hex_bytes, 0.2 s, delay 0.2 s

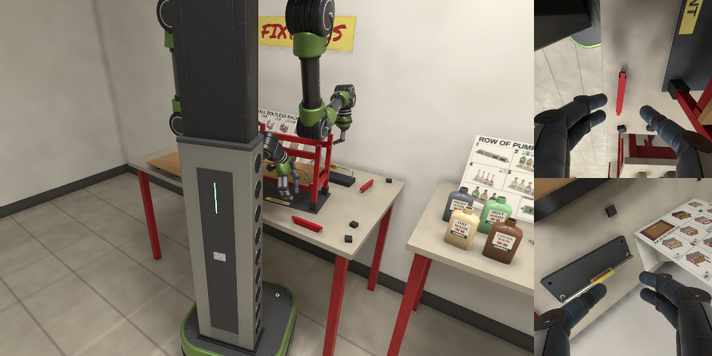R 325 499 1477, -27 86 44, -50 -51 70, 40, tips 0 -29 145, 12 28 147, -12 28 147. L 109 602 1096, 28 95 -17, 58 -3 82, 40, tips 0 29 146, 12 -27 146, -12 -28 147. Base. Camera 1477, 1 44 90, 100 -1 0

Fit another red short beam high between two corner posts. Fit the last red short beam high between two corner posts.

71275C83D7B5727A82AF68008008008008008008008008007C280083580B81E7FDAE7800800800800800800800800800800800800
